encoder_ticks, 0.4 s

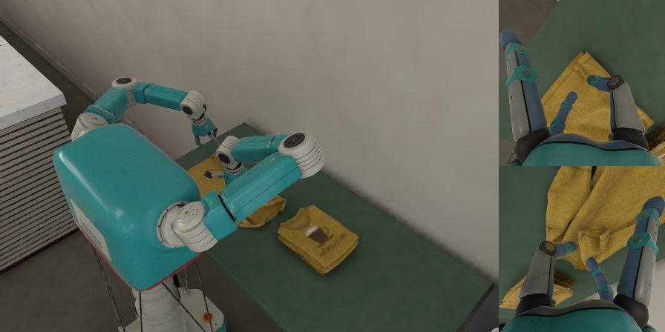R joints 109 42 -100 126 -95 62 -77, 355 -78 912, 18 5 -98, 98 6 18, 25, tips 0 -19 123, 93 0 111, 0 19 123, -95 0 110. L joints 65 57 -58 118 69 -90 -110, 457 212 902, 26 -1 -96, 96 -2 26, 25, tips 0 19 123, 93 0 111, 0 -19 123, -95 0 109. Torso joints 405. Base. Camera -302 -843 1929, 51 55 -67, 73 -68 -1
3285,2521,915,3478,971,2755,1170,25,0,-19,123,93,0,111,0,19,123,-95,0,110,2793,2695,1383,3389,2831,1029,799,25,0,19,123,93,0,111,0,-19,123,-95,0,109,405,0,0,2048

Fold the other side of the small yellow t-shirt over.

3286,2505,918,3470,981,2762,1206,31,0,-23,123,96,0,108,0,22,123,-97,0,109,2787,2702,1386,3404,2839,1028,806,31,0,22,123,96,0,109,0,-22,123,-96,0,109,405,0,0,2048
